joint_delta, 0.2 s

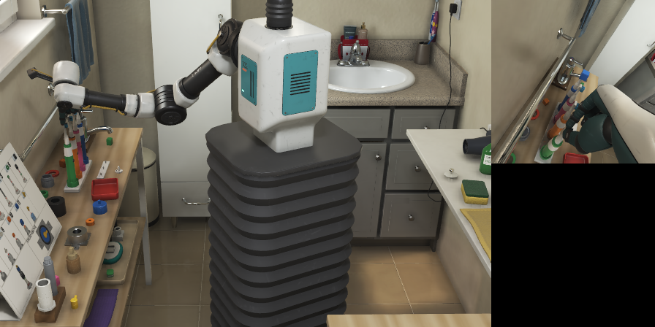R joints 24 36 81 -8 -107 105, 423 -593 250, 19 -14 -97, -48 -88 3, 0, tips 15 36 125, 17 51 124, 6 43 75, -10 40 66, -21 39 60. Torso joints 426. Base. Camera 745 1368 1040, -39 -81 -44, -90 44 0

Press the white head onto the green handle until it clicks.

R497492483504512501501t500505499i498510503m500500500r500501500l501501500 B500500500
